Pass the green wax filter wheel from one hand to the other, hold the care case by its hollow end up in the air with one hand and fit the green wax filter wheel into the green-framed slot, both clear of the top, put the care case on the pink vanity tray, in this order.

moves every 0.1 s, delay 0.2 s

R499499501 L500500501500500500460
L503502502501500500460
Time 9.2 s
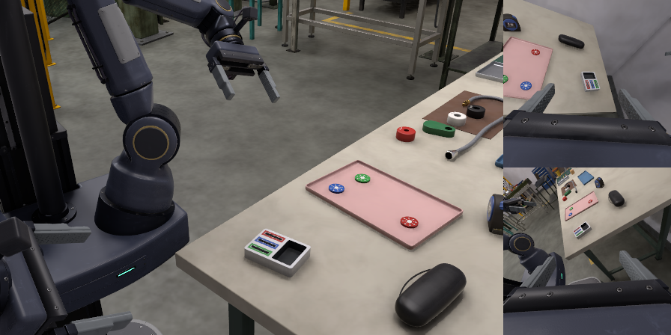C530 R458605365559548565552539424110e374548380 L503604494538552423424470442110e423540498

L509505503503499501460
R500500500 L520512506505498503500
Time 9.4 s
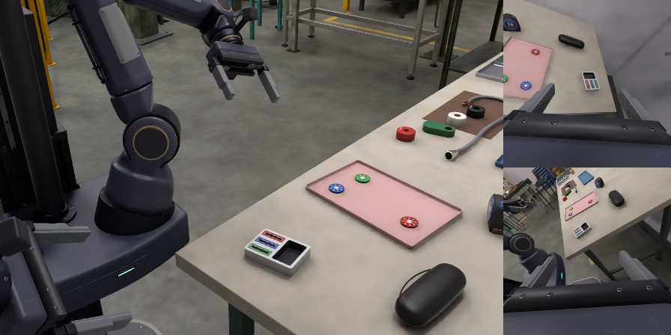C530 R458605365559548565552539424110e374548380 L503604494538552423424470442110e424540498

L532519509508497504460
L540525511511496504466
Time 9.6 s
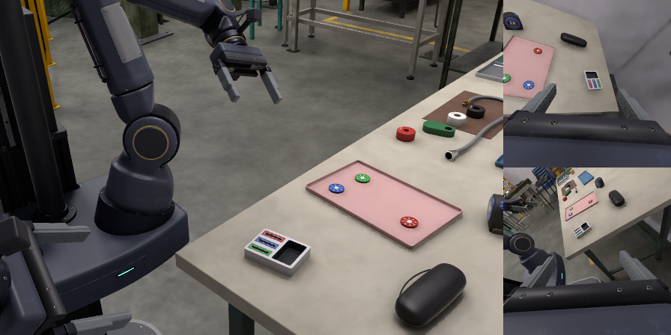C530 R458605365559548565552539424110e373548380 L506605495538554425425471441098e425540498

L544527512512496505500
L544527513512495505500
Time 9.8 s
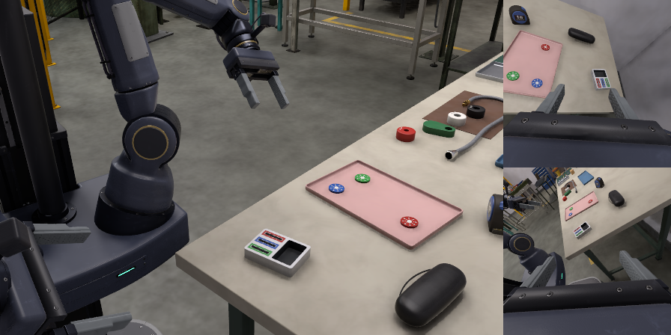C530 R458605365559548565552539424110e374548380 L514610497537560430427473437069e432538500

L544527513513495505500
L545528514513495505500
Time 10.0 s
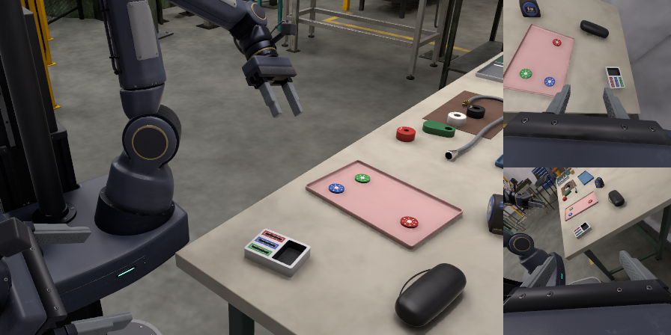C530 R458605365559548565552539424110e374548380 L523616499537568436430475433056e442537501

L545527514513495505500
L544526513513495505500
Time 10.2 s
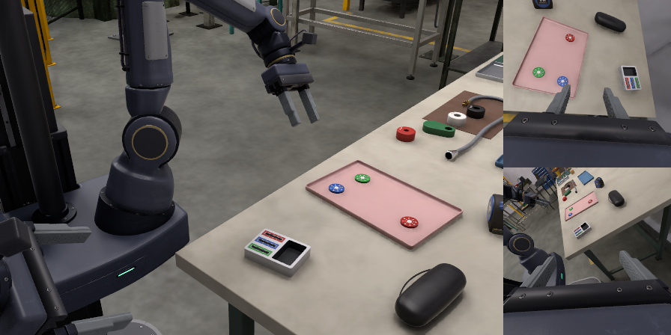C530 R458605365559548565552539424110e374548380 L533622502536575445433479429056e451536502

L544526513513495505500
L542527513512496504500
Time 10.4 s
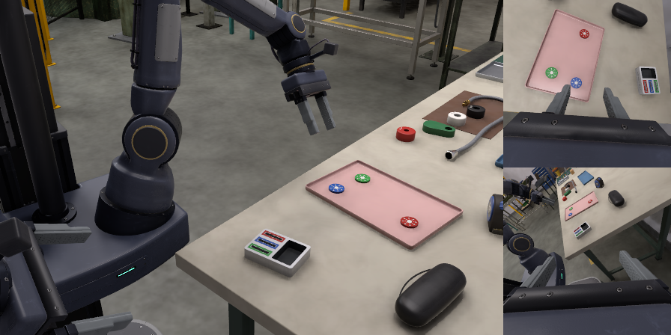C530 R458605365559548565552539424110e374548380 L543629505534582453436484425056e462537503

L541528512512496504500
L533529509512495504500
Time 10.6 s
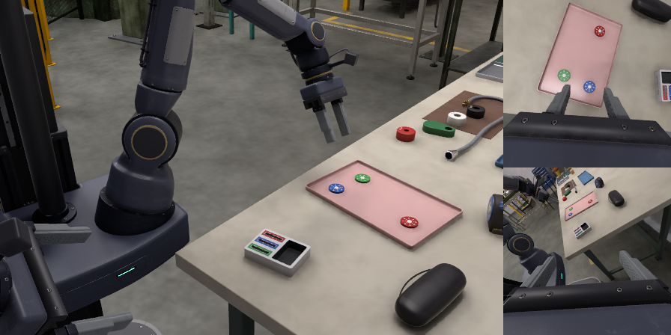C530 R458605365559548565552539424110e374548380 L553634507532587462439488422056e471539503

L525531504511496504500
L514526501508497503500
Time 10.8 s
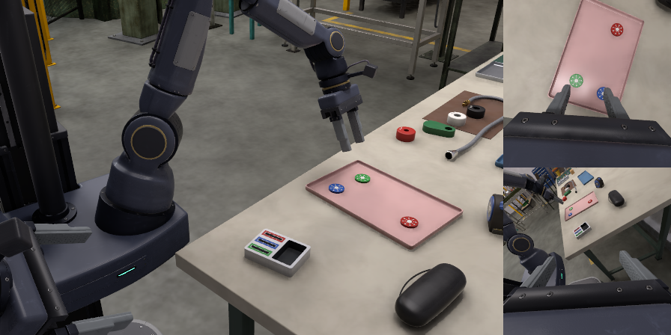C530 R459605365559548565552539424110e374548380 L561641510530591471442493419056e481542503

L507518499505498502500
L502509499503499500500
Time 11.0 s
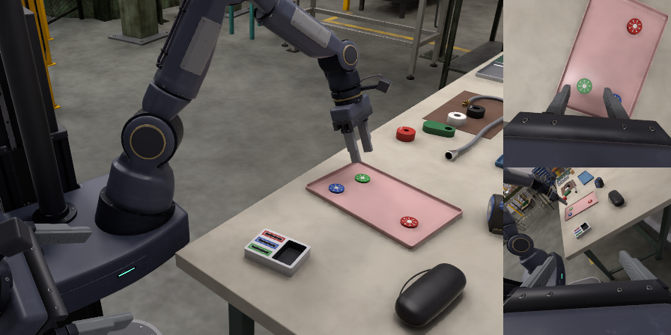C530 R459605365559548565552539424110e374548380 L566648510528594478444497417056e489545502

hold
hold
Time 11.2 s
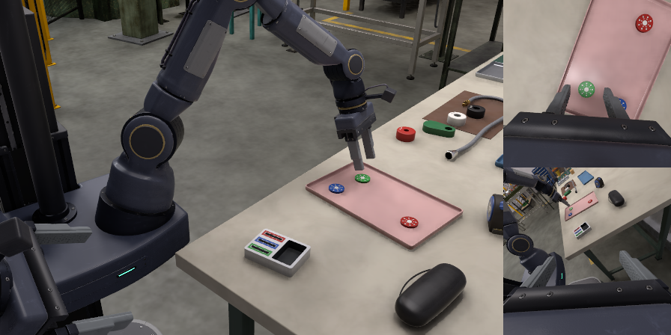C530 R459605365559548565552539424110e374548380 L567651510527595481445499417056e492547501

L499499501
hold
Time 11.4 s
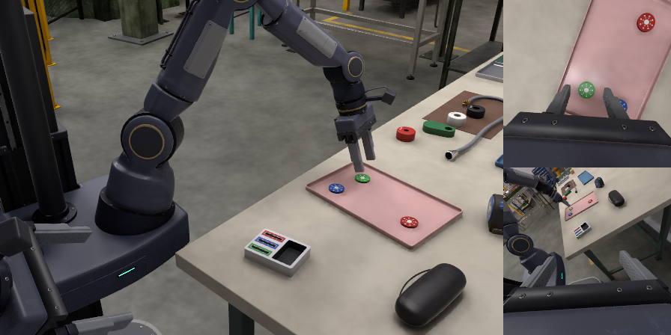C530 R458605365559548565552539424110e373548380 L567652509527595482445500417056e493547501

hold
R498499501 L498499501
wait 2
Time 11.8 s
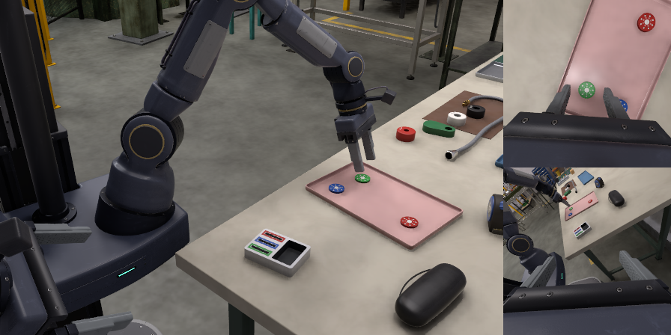C530 R458605365559548565552539424110e374548380 L567652510527595482445500417056e493547501

L499499501
hold
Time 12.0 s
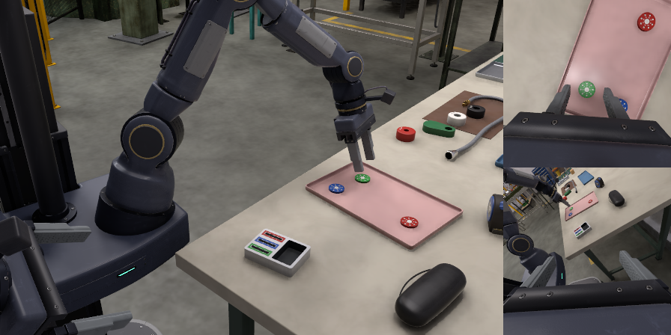C530 R458605365559548565552539424110e373548380 L567652510527595482445500417056e493547501

hold
L499502500
L500507499
L501513499500500501500
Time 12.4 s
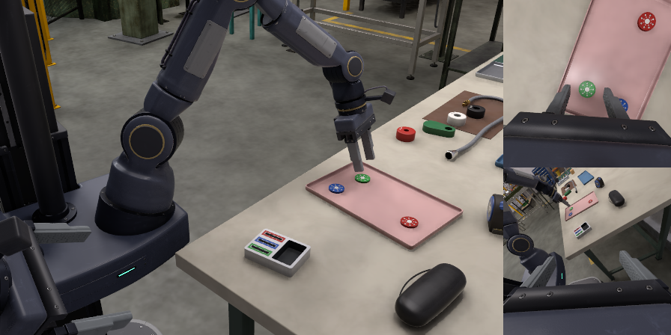C530 R458605365559548565552539424110e373548380 L567652510527595482445500417056e493547501

L501516498
L500514499
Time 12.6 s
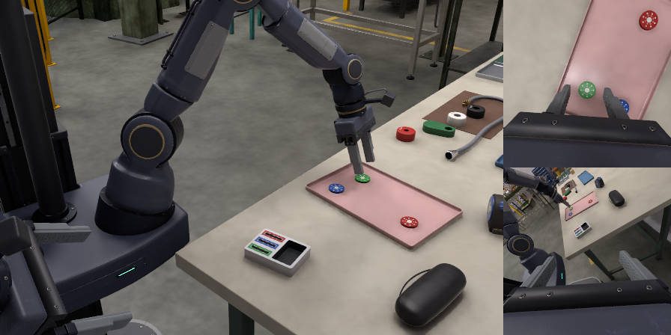C530 R458605365559548565552539424110e373548380 L567654510527595482445500417056e494548501

L499510500
L499506500
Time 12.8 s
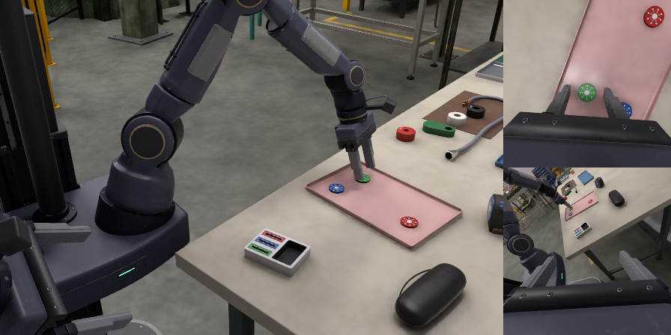C530 R458605365559548565552539424110e373548380 L568658509526595482445500417056e496549500

L499503500
hold
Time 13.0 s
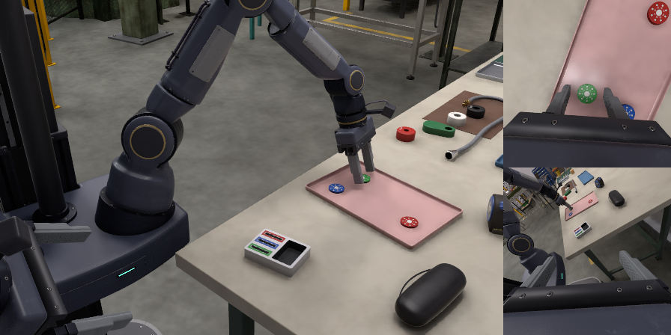C530 R458605365559548565552539424110e373548380 L568660509526595482445500417056e498550500

hold
L499499500500500500472
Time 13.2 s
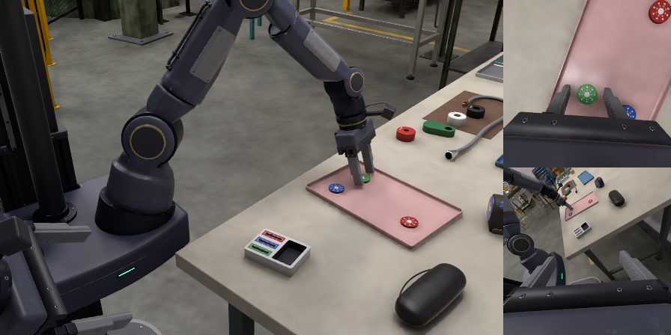C530 R458605365559548565552539424110e373548380 L568660509526595482445500417056e498551500

hold
hold
hold
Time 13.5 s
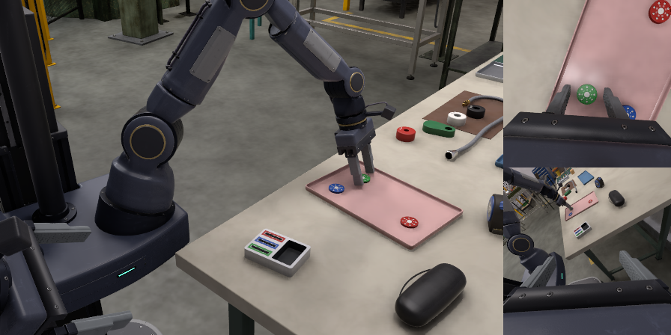C530 R458605365559548565552539424110e373548380 L568660509526595482445500417054e498551500

hold
hold
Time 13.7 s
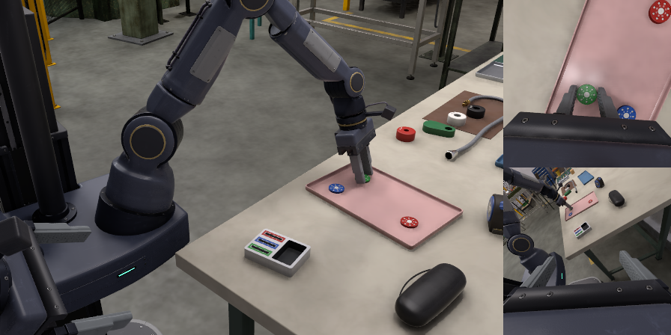C530 R458605365559548565552539424110e373548380 L568660509526595482445500417035e498551500

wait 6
R501501504501500501460 L498494500
R504502509503500502460 L498488500
R509505516505500504460 L497480498500501499500
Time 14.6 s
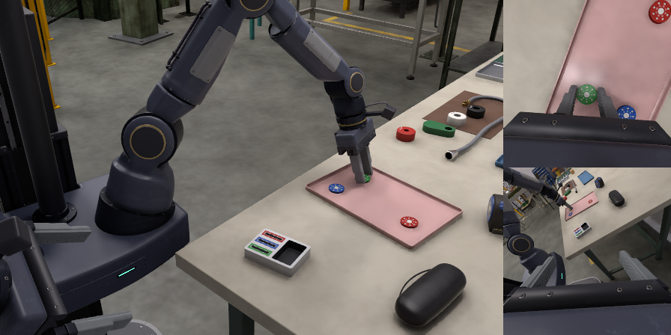C530 R458605365559548565552539424110e373548380 L568660509526595482445500417035e498551500

R513508521507501507460 L495475494499503500500
R516509526509501508460 L488476487499508500500
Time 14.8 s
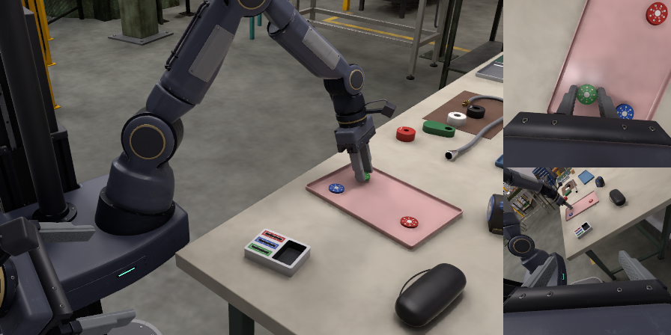C530 R459605367559547566551542425101e374548380 L567658509526595482445500417035e497550500

R517509527509501508460 L482482480498512499500
R517509528509501508467 L477487474498515499500
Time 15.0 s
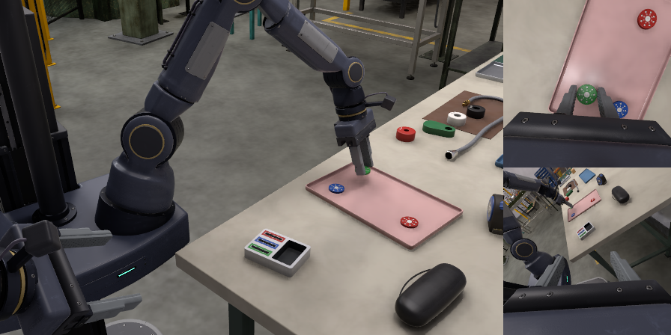C530 R462607372557547568549548427072e376548380 L567653508526595481443500418035e493548500

R517510527509501508500 L474490472498517500500
R517510527509501508500 L473491470497518500500
